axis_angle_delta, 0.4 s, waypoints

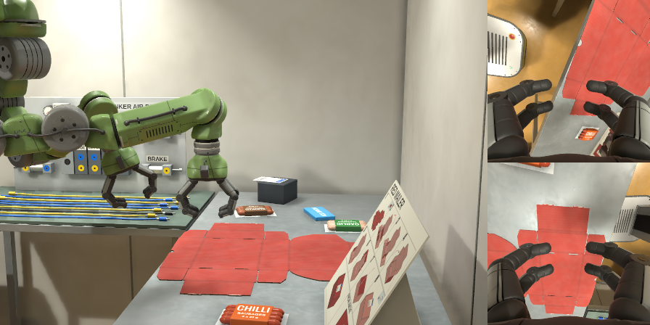R 581 -84 165, 1 1 -100, -100 1 -1, 47, tips 18 -31 131, 18 31 131, -18 31 131, -18 -31 131. L 392 50 169, 31 11 -94, 91 24 33, 47, tips 18 31 130, 18 -31 131, -18 -31 131, -18 31 131. Base. Camera 650 -1443 531, 1 98 -17, 100 -1 -1

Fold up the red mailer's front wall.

right position: 0.3 0.9 -0.1; rotation: -0.94 0.33 0.06 0.5; gripper: 4.7; thumb: 0.0 0.0 0.0; index: 0.0 0.0 -0.1; middle: 0.0 0.0 -0.1; ring: 0.0 0.0 -0.1
left position: 0.3 0.9 -0.2; rotation: -0.93 0.37 0.05 0.5; gripper: 4.7; thumb: 0.0 0.0 0.0; index: 0.0 0.0 0.0; middle: 0.0 0.0 0.0; ring: 0.0 0.0 0.0
base: 3.7 8.7 -2.4
